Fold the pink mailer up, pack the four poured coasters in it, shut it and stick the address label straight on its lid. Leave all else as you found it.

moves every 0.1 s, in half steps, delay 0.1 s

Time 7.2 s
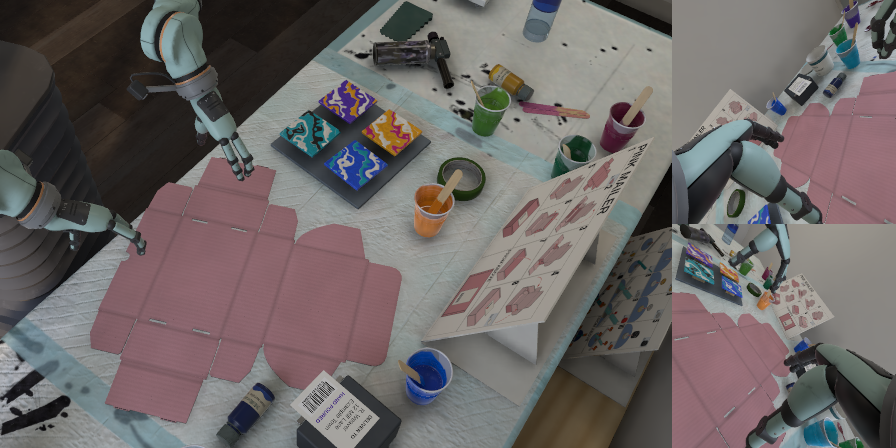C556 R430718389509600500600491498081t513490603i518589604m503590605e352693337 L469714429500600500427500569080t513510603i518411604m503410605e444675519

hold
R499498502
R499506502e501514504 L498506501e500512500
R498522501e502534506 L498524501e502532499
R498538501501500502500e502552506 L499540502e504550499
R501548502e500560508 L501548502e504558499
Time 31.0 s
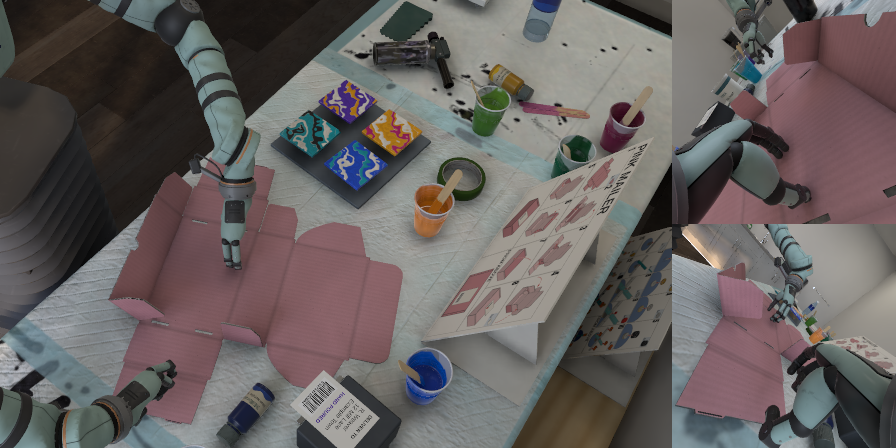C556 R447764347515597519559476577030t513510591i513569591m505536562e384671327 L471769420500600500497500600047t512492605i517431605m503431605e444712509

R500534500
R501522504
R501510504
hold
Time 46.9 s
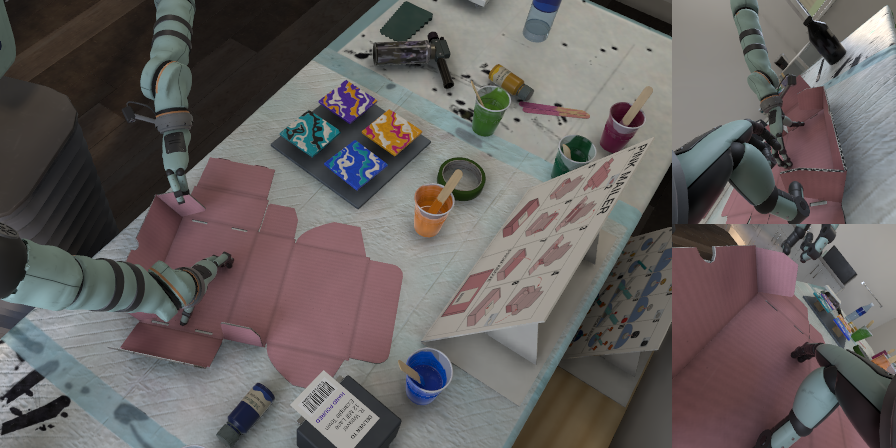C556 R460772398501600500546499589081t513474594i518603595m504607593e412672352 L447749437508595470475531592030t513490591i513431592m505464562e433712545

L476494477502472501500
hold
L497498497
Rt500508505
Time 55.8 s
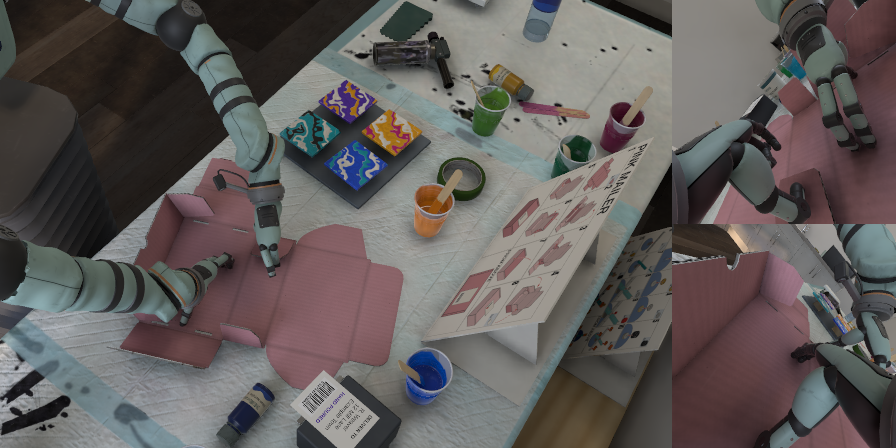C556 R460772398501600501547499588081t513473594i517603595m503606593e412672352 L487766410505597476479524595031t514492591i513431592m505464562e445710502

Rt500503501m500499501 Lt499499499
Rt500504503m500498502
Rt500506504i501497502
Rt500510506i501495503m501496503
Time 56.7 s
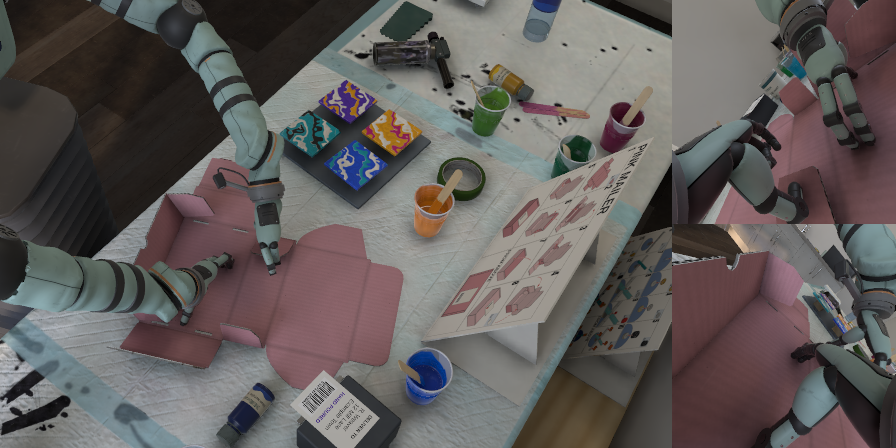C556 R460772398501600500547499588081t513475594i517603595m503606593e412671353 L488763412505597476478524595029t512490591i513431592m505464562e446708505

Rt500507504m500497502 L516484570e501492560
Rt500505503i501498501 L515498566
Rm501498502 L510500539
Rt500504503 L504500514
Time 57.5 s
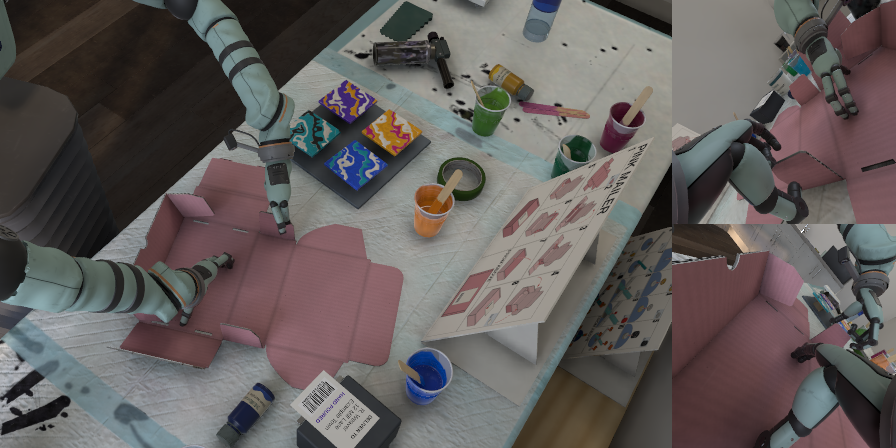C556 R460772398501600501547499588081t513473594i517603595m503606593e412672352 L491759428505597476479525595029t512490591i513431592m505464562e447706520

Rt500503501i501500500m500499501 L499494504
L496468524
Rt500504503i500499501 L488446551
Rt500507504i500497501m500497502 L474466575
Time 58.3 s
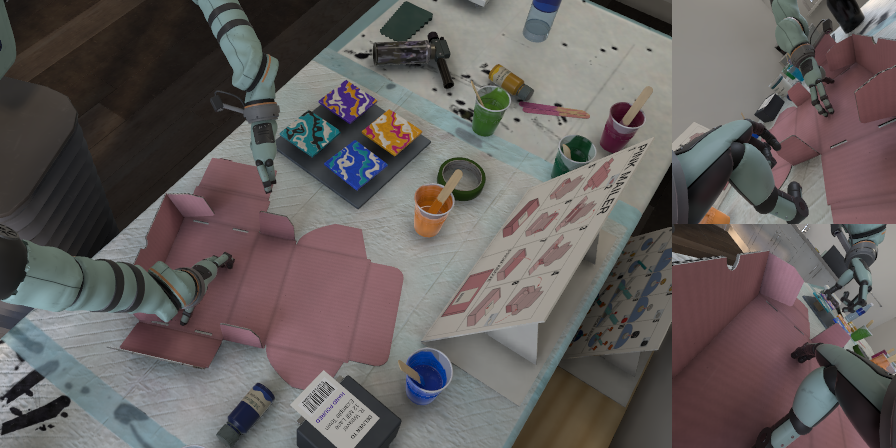C556 R460772398501600500547499588081t513475594i517603595m503606593e412672352 L483753449506597476478525594029t512490591i513431592m505464562e441700542

Rt500510506 L459528583
L474542558
Rt500508505i501495503m501496503 L490556534
R496514499499498502500t500508504i501496502m501497502 L500556515
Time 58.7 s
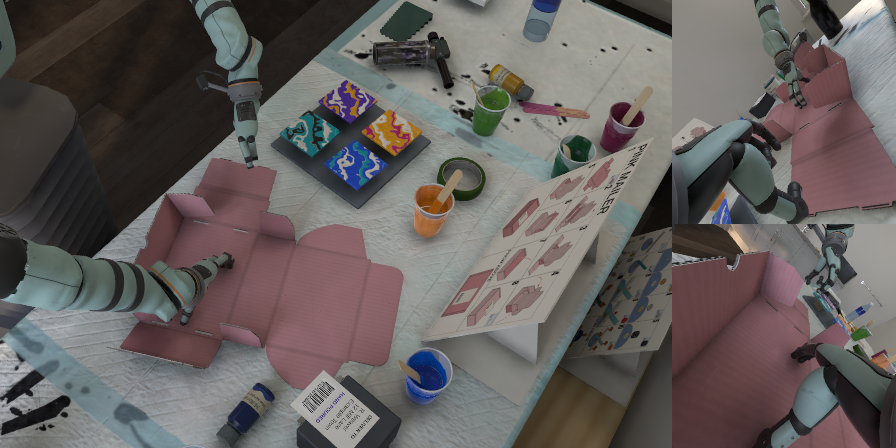C556 R460772398501600500547499588081t513475594i517602595m503606593e412672352 L475760466505597476480525595029t512490591i513431592m505464562e431701556

Rt500507504i501497502 L500550506500500500500
Rt500505503i501498501 L500536500
Rm500498502 L499520496
L499508496
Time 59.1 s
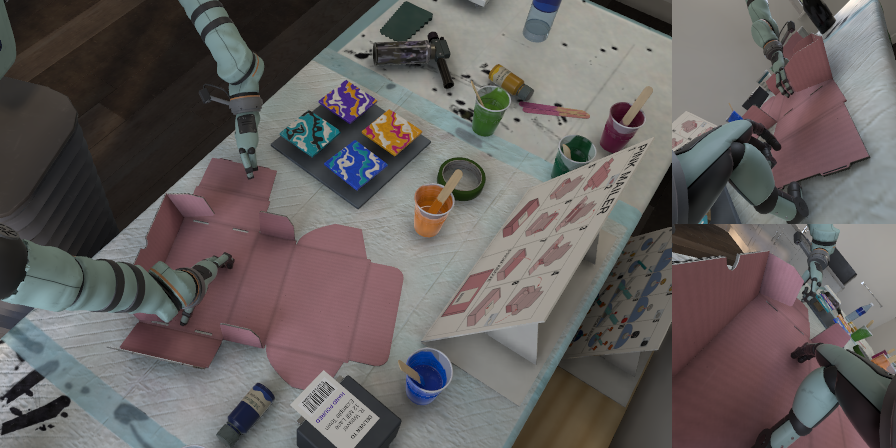C556 R460772398501600500546499589081t513474594i517603595m503606593e412672352 L475771468505597476480525595029t512490591i513431592m505464562e428708554

R496514501t500504503i500499501 Lt501501500
Rt500504502
hold
Rt500504502
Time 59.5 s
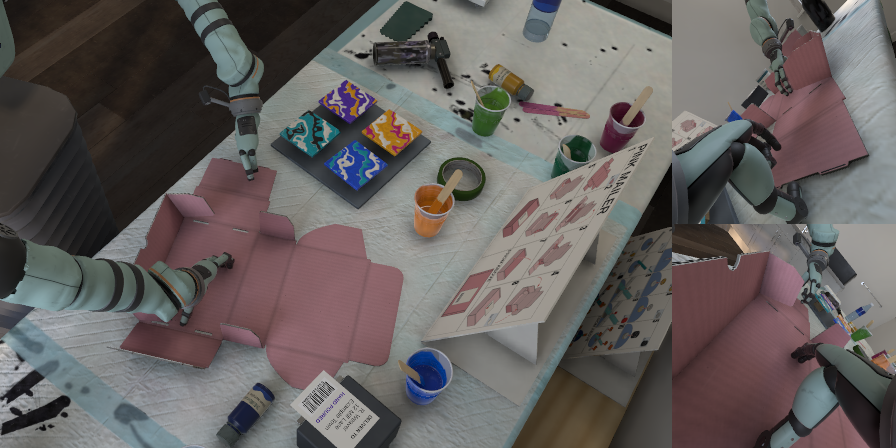C556 R460772398501600500546499589081t513474594i517603595m503606593e412672353 L475772468505597476480524595029t512489590i513431592m505464562e428708553

L498504499t502501500
Rt500505503i501498501 L497502497
L495502489
L494500483t502501500e506500492
L495496487e507496494
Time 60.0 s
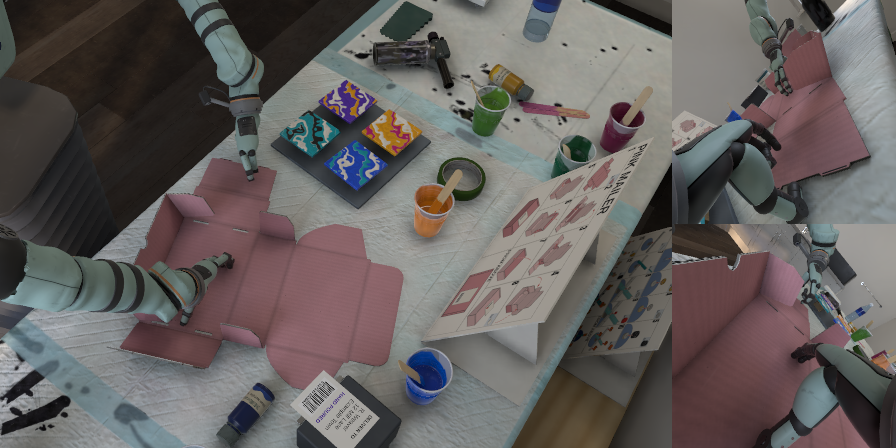C556 R460772398501600501546499589081t513474594i517603595m503606593e412672352 L475772467505597476480524595029t512490591i513431592m505464562e429708553

L497492495
L498492501t503500500
L502496506
Rt500506503i500498501 L502502506t502499500
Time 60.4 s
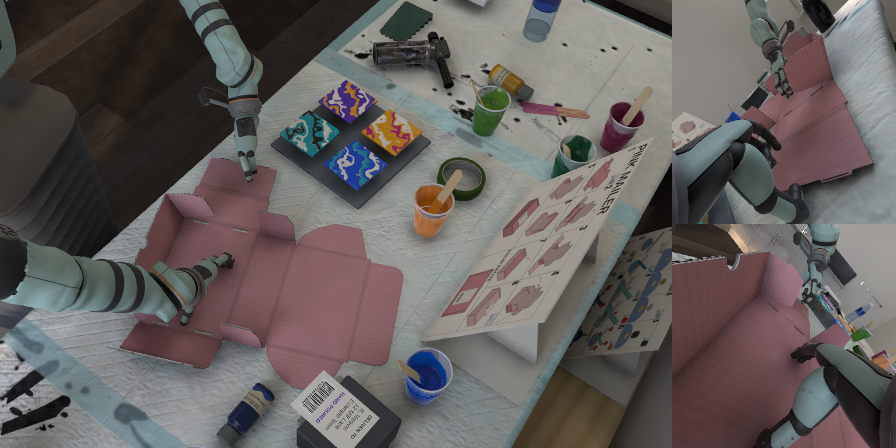C556 R460772398501600501546499589081t513474594i517603595m503606593e412672352 L474771467505597476480524595031t513491591i513431592m505464562e429707553

L500508500t500499500
L498506492t499499500
Rt500507504i501496502m501497502 L496504486t498499500
Rt500511507i501493504m501495503 L497504488
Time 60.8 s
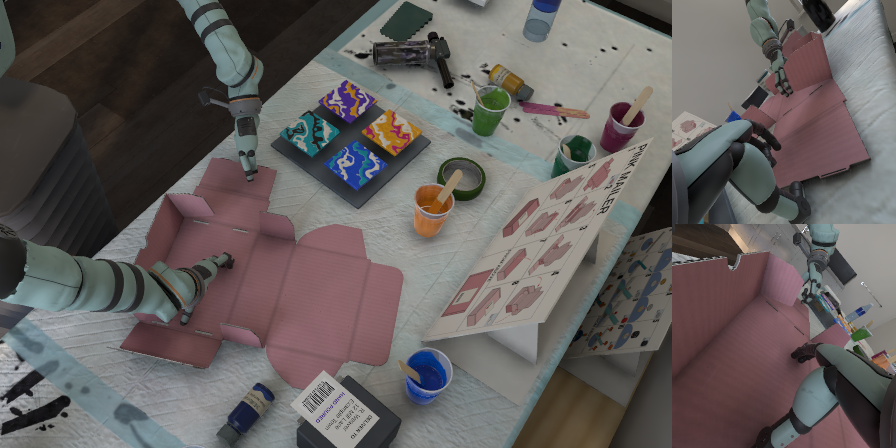C556 R460772398501600501546499589081t513475594i517603595m503606593e412672352 L474771467505597476480524595030t514490591i513431592m505464562e429707553

Rt500512507i501492504
Rt500513507m501495503 L498500492
Rt500511506i501494503 L498496492t499499499
Rt500509505i501495502m501497502 L500486492
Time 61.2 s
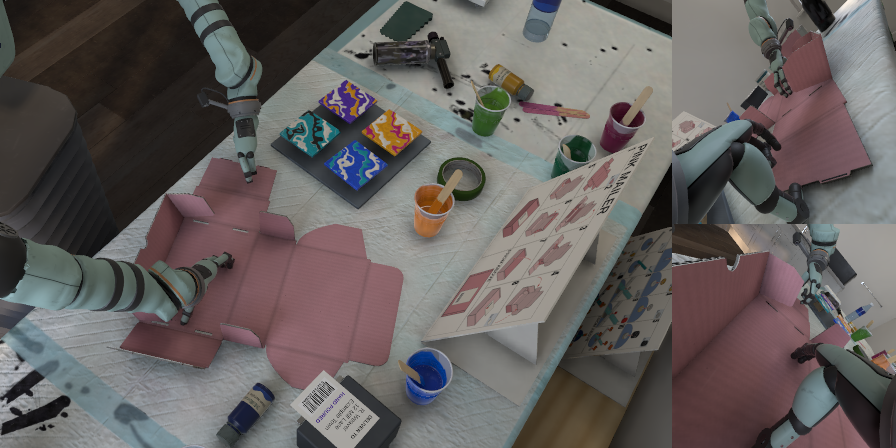C556 R460772398501600500546499589081t513475594i517602595m503606594e412672353 L474771466505597477480524595031t512491591i513431592m505464562e429707553

Rt500507504i501497502 L499478490t500498499
Rt500506503i500498501m501498502 L497472488
Rt500505503i500499501 L496468486t501497499
Rt500504502m501499501 L497466480
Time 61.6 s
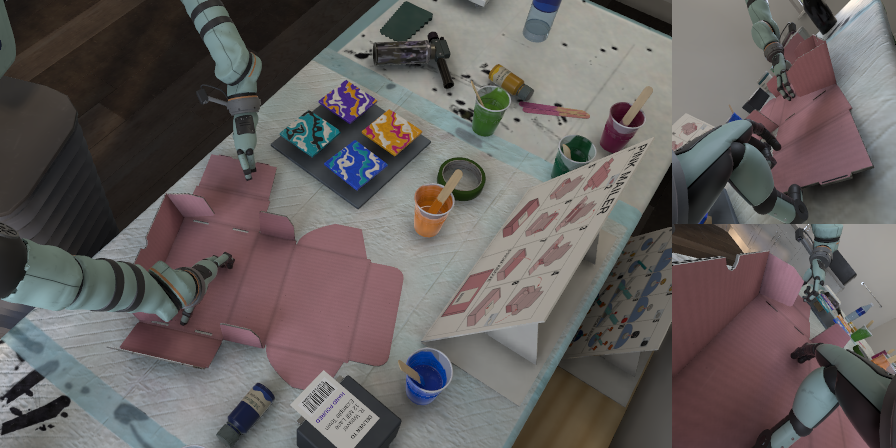C556 R460772398501600501546499589081t513474594i517602595m503606594e412672352 L474768466505597476480524595031t511492591i513431592m505464562e430705554

L495464474t502497499
Rt500504502i501499500 L493464467t502496499
Rt500505503i501498501 L491464459
R496514499t500507505i501497502m501498503 L486462448t502496499
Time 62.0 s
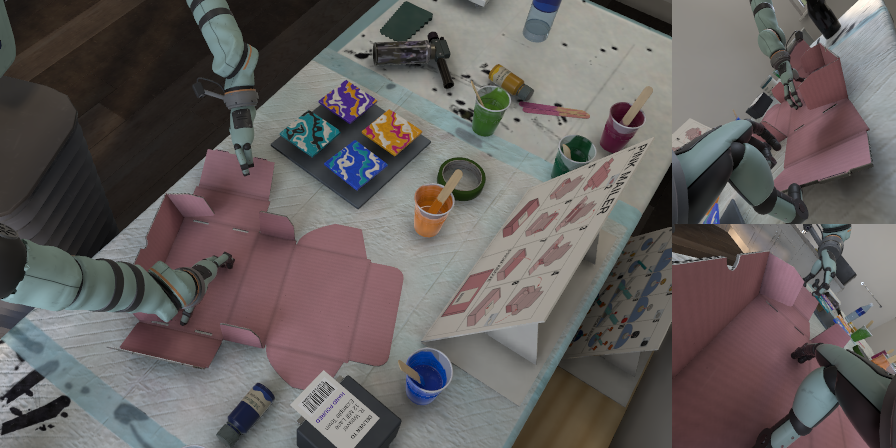C556 R460772398501600501546499589081t513474593i517603595m503606593e412672352 L473760462505597476480524595031t512491591i513431592m505464562e433701553

Rt500511506i501494503m501496503 L484458438
Rt500512507 L485456436
Rt500510506 L483456436t501500500
Rt500508504i500496502m500497502 L483464436
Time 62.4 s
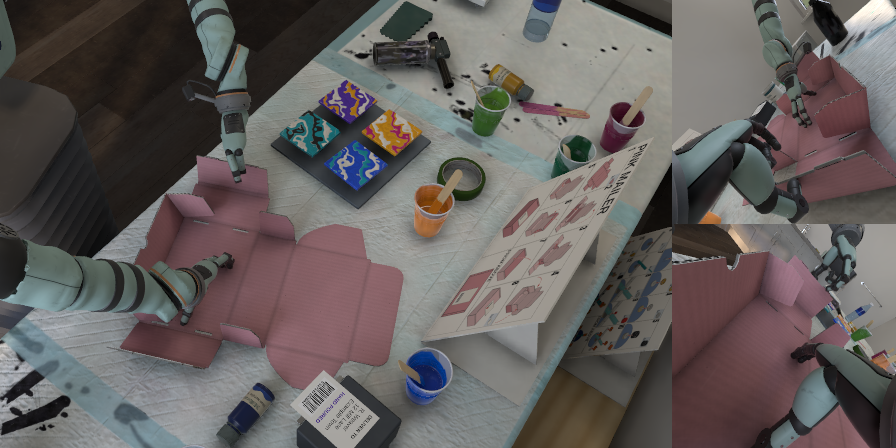C556 R460772398501600501546499589081t513475594i517602595m503606594e412672352 L470751450505597476480524595027t513488590i513431592m505464562e438699548

Rt500507504i500497502 L483472434t501501500
Rt500506504 L482482432
L482490432t501502500
Rt500506503 L486496438t500502500
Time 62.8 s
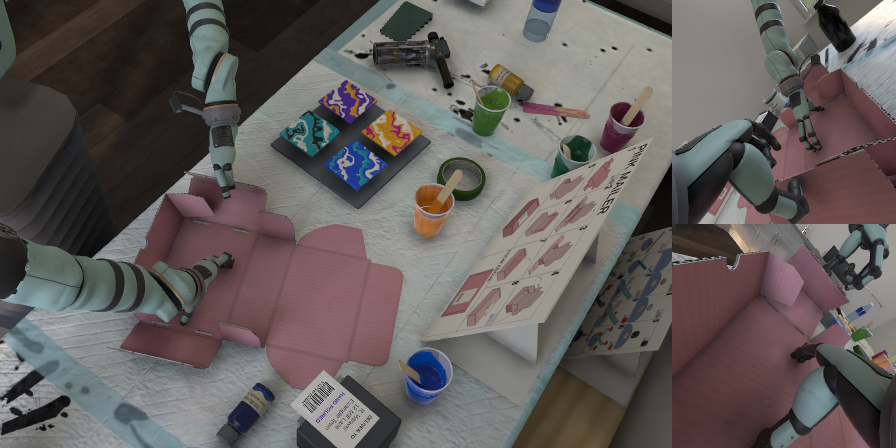C556 R460772398501600500546499589081t513474594i517603595m503606594e412672352 L467745436505597476480524595028t513488590i513431592m505464562e443701538

Rt499505503i501498501m501498502 L486500446
Rt499504502i501499501 L488504454
L491506465t500501500
L495504481
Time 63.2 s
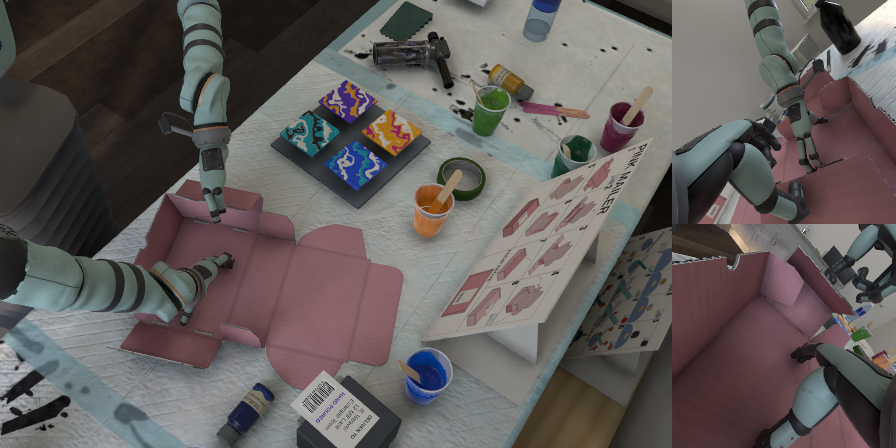C556 R460772398501600501546499589081t513474594i517603595m503606594e412672352 L464746423505597476480524595029t513490591i513431592m505464562e445705528

Rt500503502m500499502
Rt500502501i501500500m500499501
L502498508
Rt500501500 L509494533
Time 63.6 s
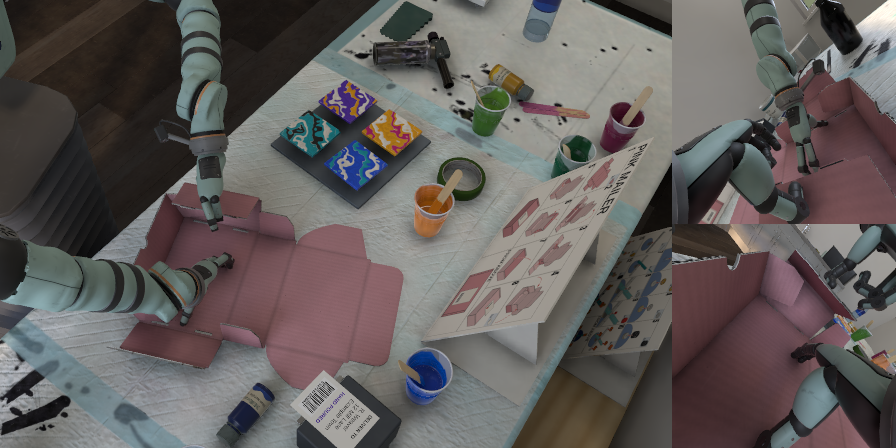C556 R460772398501600501546499589081t513474594i517603595m503606593e412672352 L464746421505597476480524595030t513490591i513431592m505464562e445706525

Rt500503502 L516490562
Rt500505503i500497501m501498502 L520490576
Rt500509506i500495503m501496503 L518490576t499500500
Rt500510506i500494503 L515484566
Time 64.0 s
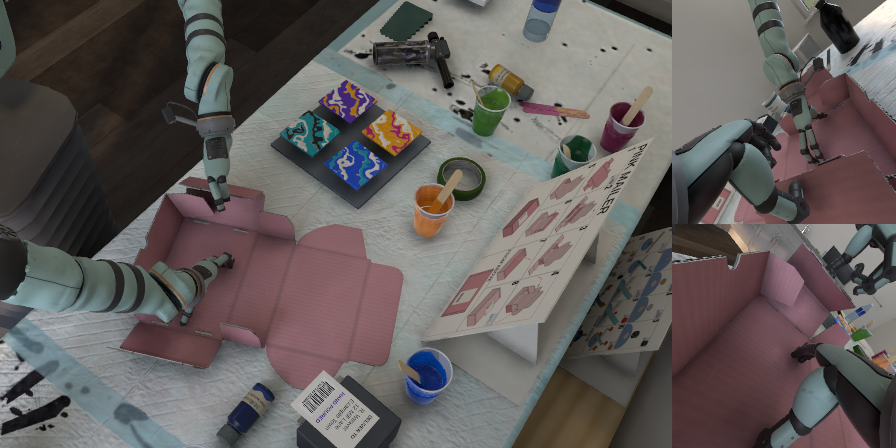C556 R460772398501600501546499589081t513474594i517603595m503606593e412672352 L466745432505597476480525595030t513490591i513431592m505464562e444702536

L514474554
Rt500509505 L510454537
Rt500507504i500496502 L506438521
Ri500497502m501498502 L503458510
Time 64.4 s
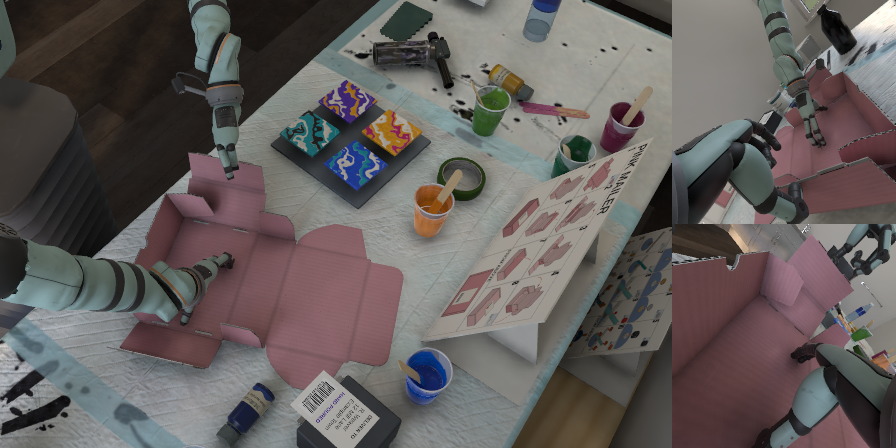C556 R460772398501600500546499589081t513475594i517603595m503606594e412672353 L469738444505597476480525595030t512490591i513431592m505464562e442694546

Rt500505503i500498501 L501486502
hold
Rt500504502i501499501
Rt500503502m500499502 L503498497502502499500t501498500i500502500
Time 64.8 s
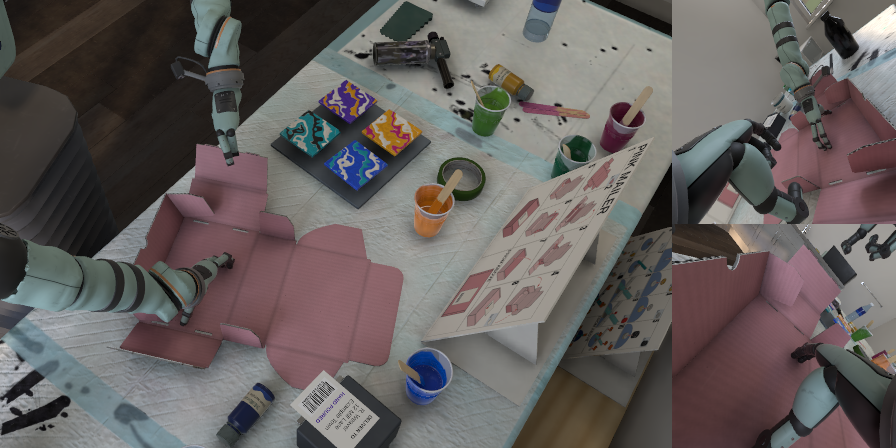C556 R460772398501600501546499589081t513474594i517603595m503606593e412672353 L469733446505597476480525595030t512490591i513431592m505464562e442690548

R496516501497500503500i501500500 L519498487512510499500t502492500i501507500
R496516501495500503500i500499500 L535500476522516496500t502488500i501511500
Rt500503502 L542500471526520495500t500495500i500503499
R496518501495498505500 L542498471526522495500t500493498i501507497m500500498
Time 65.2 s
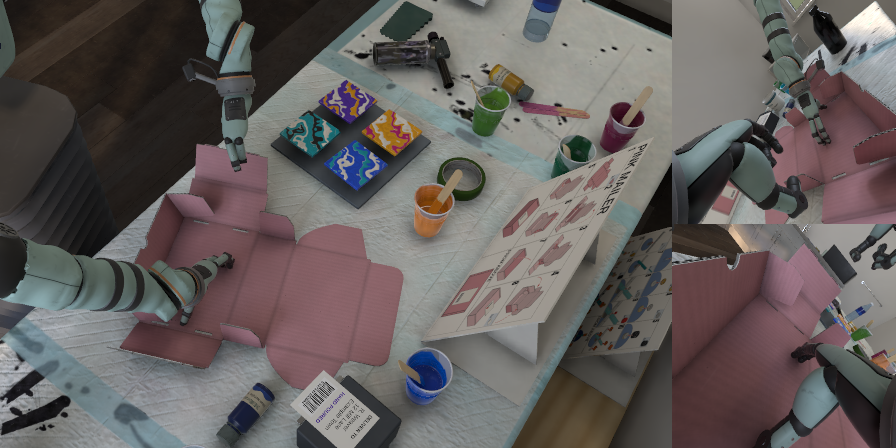C556 R460772398501600500547500588081t513474594i517603595m503607593e412672353 L475734443505599486489514598018t514482591i514439592m505464562e446688542

Rt500504502i500498501m500498502 L542500471526522495500t500502500i501504500m500499500
Rt500505503i500497502 L542506471528520495500t500501500m500500501
Rt499506504m500497503 L543520468528520495500t500500501m500500501
Rt500509505i500495503m500496503 L545536466526520495500t501497500
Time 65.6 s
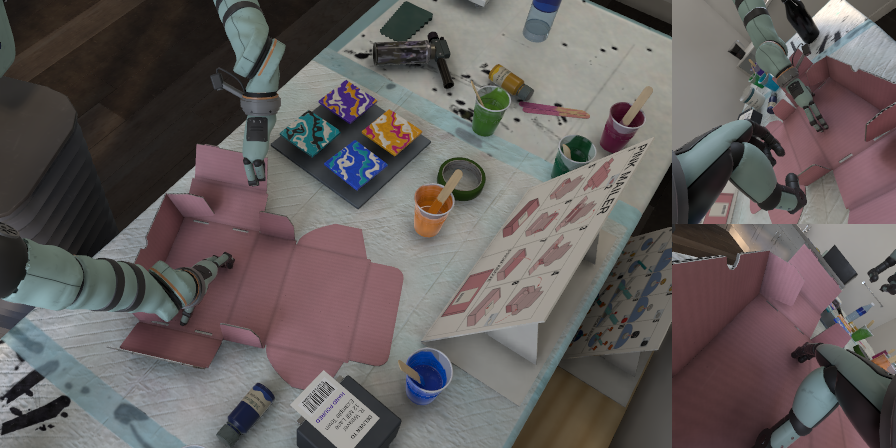C556 R460772398501600500546500589081t513474594i517603595m503606593e413672353 L484735437507600506506494600016t514482591i515443591m505463562e453685525

Rt500510505 L544556464523518494500t501495499i501506498m500500499
Rt500509505 L540572465521516494500t501488495i502512494m500500497
L527570476515512496500t500499500i499499500m500500501
L515558488507506496500m500500501
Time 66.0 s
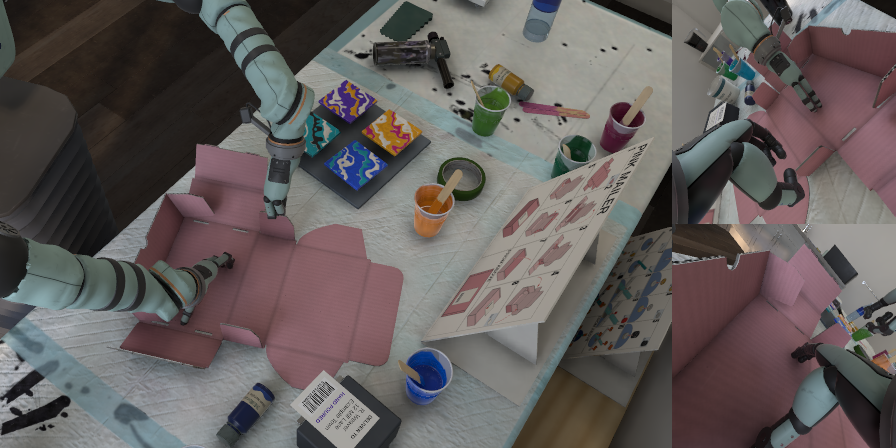C556 R460772398500600500546500589081t513475594i517603595m503607593e413671353 L493748430510597521519477596004t515474589i516451588m505463561e454688502

L507550496
L502542501
L501524502
Rt500507504 L501506502501500498500
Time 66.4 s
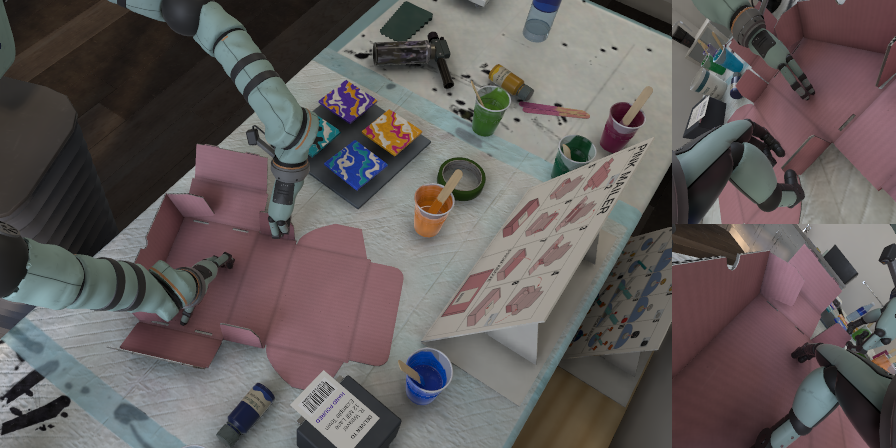C556 R460772398500600500546500589081t513475594i517603595m503607593e413671353 L494759429512597523520475595011t514478590i514443591m505463562e452693494

Ri501496503m501497503
L500498500500500500500
Rt499506504i501496502
R496518501t499505503
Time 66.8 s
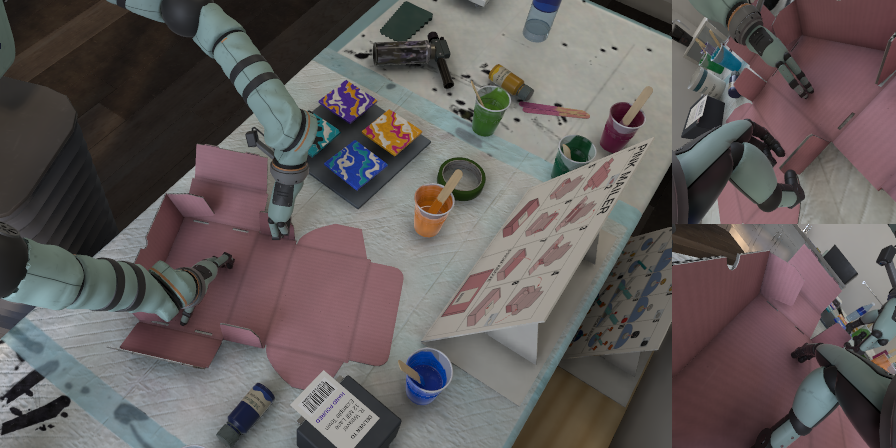C556 R460772398500600500546500589081t513475594i517604595m503607593e413671353 L494759429512596523520474595011t514478590i514443591m505463562e451694494

Rt499504502i500498501m500497502
Rt499504502m500498502
L501500502
Rt500506504i500496502m500497503 L501500504
Rt500507504
hold
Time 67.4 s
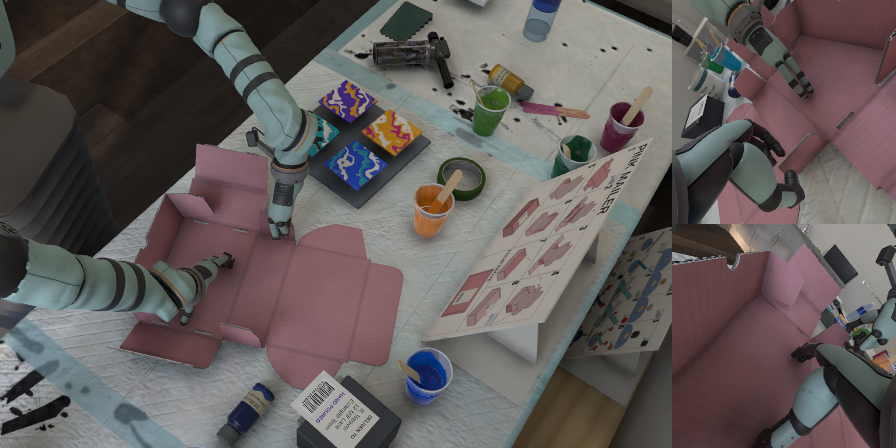C556 R460772398500600500546500589081t513475594i517604595m503607593e413671353 L495759429512596523520474595011t514478590i514443591m505463562e451694494

L500498500
Rm500496503
Lt500495500i500505500
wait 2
Ri500495503 Li500505500
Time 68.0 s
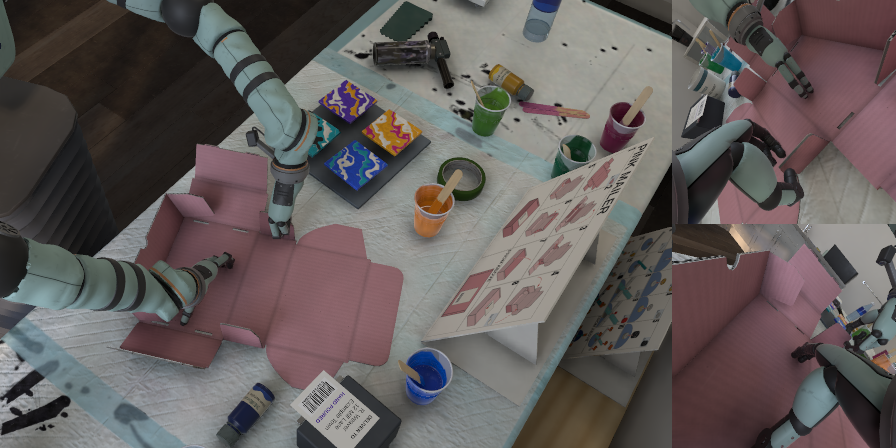C556 R460772398500600500546500589081t513475594i517604594m503607593e413671353 L495759429512596523520474595007t514475591i515446592m505463562e451694494

Li500505500
Lt500499500
Lt500498500i500505500
Lt500497500i500505500
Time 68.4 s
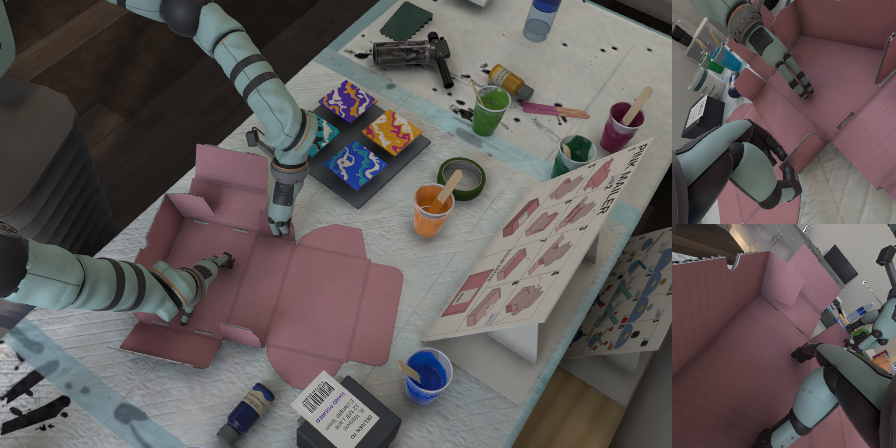C556 R460772398500600500546500589081t513475594i517604595m503607593e413671353 L494759429512596523520474595002t514473590i515451592m505463562e451694494

Lt500496500i500505500
Lt500496500i500504499
Rt500506504i501496502 Lt500500499i500501499
Rm501497503 Lt501495497i501506496m500500499
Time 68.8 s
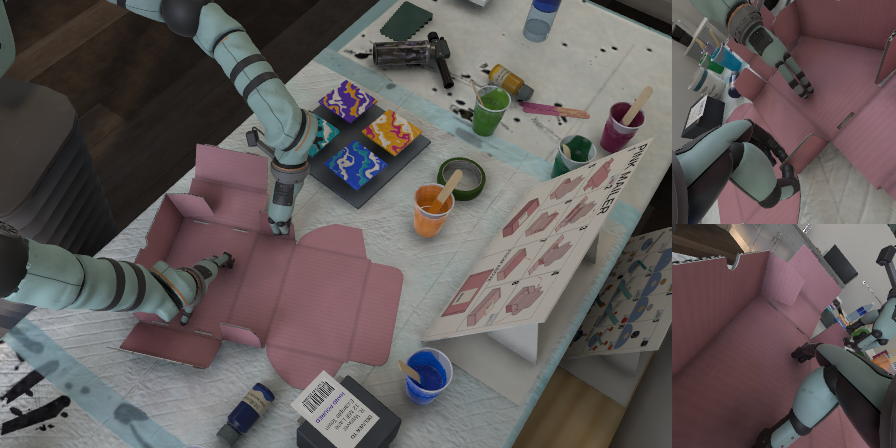C556 R460772398500600500546500589081t514474594i517603595m503607593e413671353 L495759429512596523520475595000t514470590i516456592m505463562e451694494

Lt502489493i503511492m500500497
Lt502485491i503514490
Lm500500497
Li503514490m500500497
hold
Lm500500497
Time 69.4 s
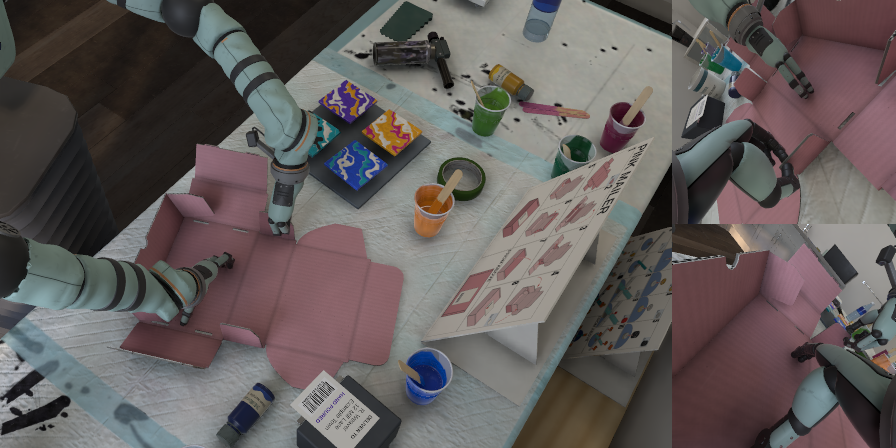C556 R460772398500600500546500589081t514474594i518604594m503607593e413671353 L494759429512597523520475595000t515469590i516456592m505463558e451694494

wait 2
Lm500500498
hold
L497496503
L490490503499500498500m500499498
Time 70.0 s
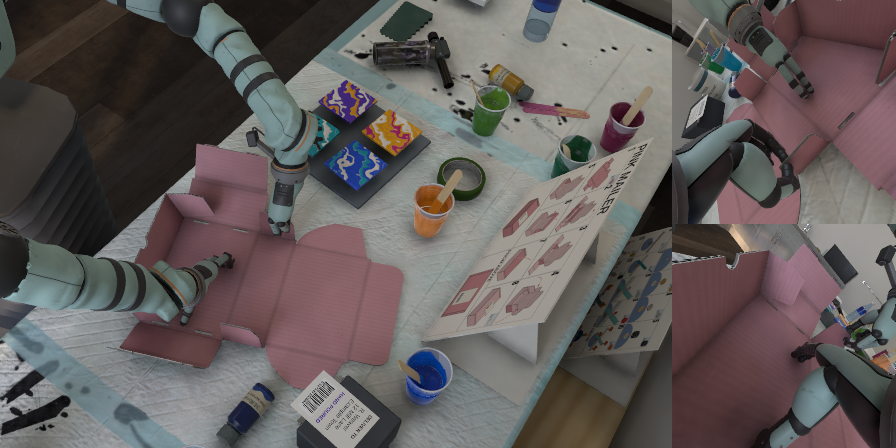C556 R460772398500600500546500589081t514474594i518604594m503607593e413671353 L494759429512597523520475595000t515469590i516456592m506463554e451694494

L484486502499500496500
L477484506499500496500
L470484510499500496500e510486537
L462486512498500494500
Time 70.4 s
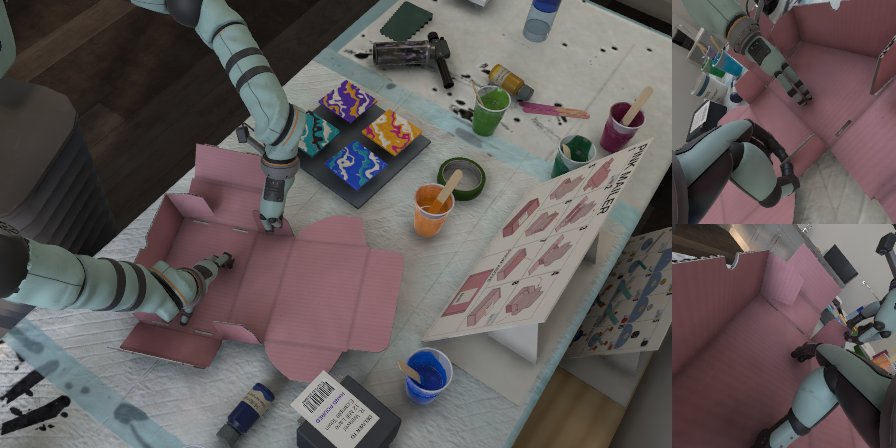C556 R460772398500600500546500589081t514474594i518604595m504607593e413671353 L490756429516596522520475595000t515468590i516456592m506462553e452693500

L455488512500500494500
L452492513500498494500
L450498513498498492500
L448506514498500492500
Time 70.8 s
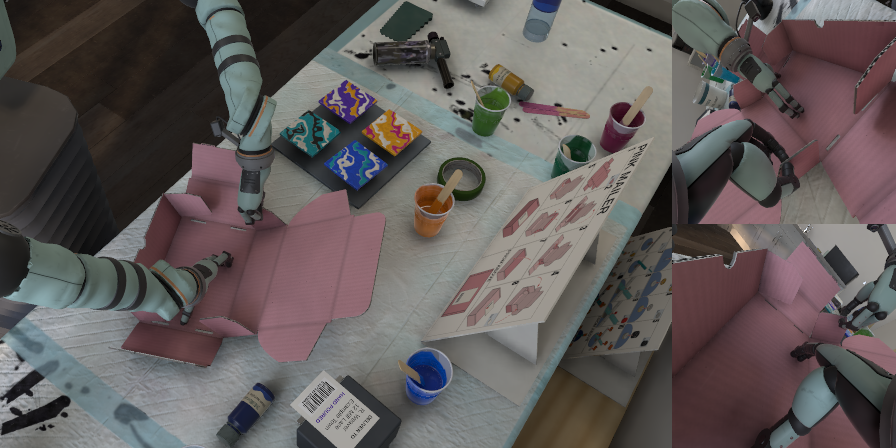C556 R460772398500600500546500589081t513475595i519604594m505607593e413671353 L481754432521595521517475595000t515468590i516456591m506462553e454690509

L450514513498502494500
L455520512499500496500
L464524511501500496500
L471526508501500496500
